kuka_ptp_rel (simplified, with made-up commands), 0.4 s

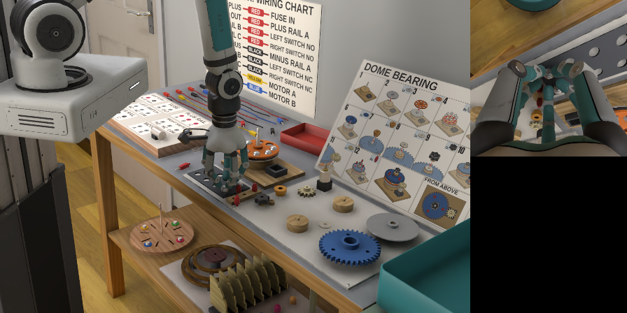R joints -45 44 127 1 9 -17, 325 270 33, 0 0 -100, 47 88 0, 25, tips 0 -21 146, 19 -6 146, 12 16 146, -12 17 147, -19 -6 147. Torso joints 815. Base. Camera 686 -938 682, -24 87 -42, 96 27 0

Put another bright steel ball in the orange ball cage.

PTP_REL {A1 -0.09, A2 3.06, A3 -1.26, A4 0.12, A5 -1.83, A6 -0.03}
GRIP(15.6)
SET_thumb({thumb_x 0.0, thumb_y 4.1, thumb_z 0.0})
SET_index({index_x -4.3, index_y 0.9, index_z -0.4})
SET_middle({middle_x -3.4, middle_y -3.6, middle_z -0.2})
SET_ring({ring_x 3.5, ring_y -5.3, ring_z -0.3})
SET_little({little_x 5.0, little_y 1.0, little_z -0.1})
